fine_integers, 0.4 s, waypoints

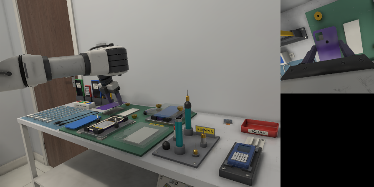R 867 53 908, 33 -7 -94, -21 -98 -1, 74. Base. Camera 11 -576 1169, 86 47 -21, 46 -88 -8
86667,5344,90774,30475,-3317,5305,7396,0,0,0

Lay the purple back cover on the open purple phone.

79952,1563,93744,30507,-3094,5355,6399,-3,-6,0
